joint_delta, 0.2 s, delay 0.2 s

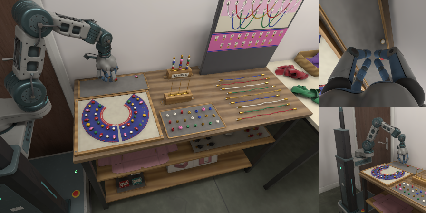R joints 90 -29 19 109 -8 48 8, 276 -482 58, 11 -1 -99, 45 -89 5, 19, tips 0 -19 158, 19 0 157, 0 19 158, -19 0 158. Torso joints 541. Base. Camera -612 -480 787, 63 -23 -74, -26 -96 7

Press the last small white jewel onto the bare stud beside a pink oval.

R497435504539485435414499t500500500i499500500m500500500r500500500 B500500500
